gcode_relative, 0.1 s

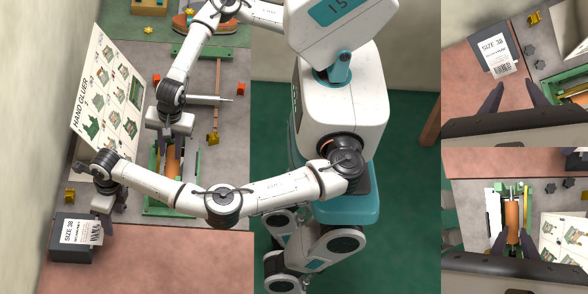R 480 16 131, 1 0 -100, 98 -19 1, 33. L 620 239 114, 0 0 -100, -26 -96 0, 61. Base. Camera 407 1136 1616, -4 -61 -79, -100 -1 5

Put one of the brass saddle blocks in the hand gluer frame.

T1 G91 G1 X-21.5 Y-11.8 Z0.2 A-0.1 B0.1 C-7.1 S44.3
T2 G91 G1 X12.2 Y-10.6 Z-0.6 A-0.9 B-3.4 C0.0 S61.2
